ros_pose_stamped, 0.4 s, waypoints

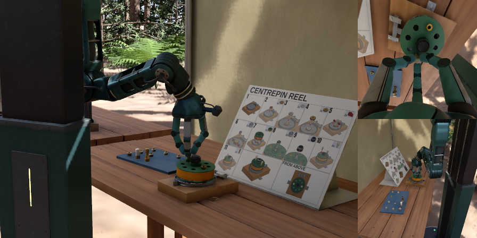R 121 -309 113, 0 0 -100, -77 64 0, 12, tips 0 -14 152, 13 8 153, -12 7 153. Base. Camera -1225 -934 477, 88 43 -18, 44 -90 1
pose: {position: {x: 0.1212, y: -0.3089, z: 0.1130}, orientation: {x: 0.422, y: -0.907, z: -0.001, w: 0.000}}
gripper: {position: 0.0122}
thumb: {thumb_x: 0.0000, thumb_y: -0.0143, thumb_z: 0.1521}
index: {index_x: 0.0131, index_y: 0.0076, index_z: 0.1535}
middle: {middle_x: -0.0119, middle_y: 0.0069, middle_z: 0.1527}
base: {forward: 0.0000, left: 0.0000, turn_left: 0.000}

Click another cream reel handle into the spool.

pose: {position: {x: 0.1416, y: -0.2823, z: 0.1280}, orientation: {x: 0.488, y: -0.873, z: -0.001, w: 0.000}}
gripper: {position: 0.0324}
thumb: {thumb_x: 0.0000, thumb_y: -0.0247, thumb_z: 0.1518}
index: {index_x: 0.0217, index_y: 0.0125, index_z: 0.1522}
middle: {middle_x: -0.0220, middle_y: 0.0129, middle_z: 0.1517}
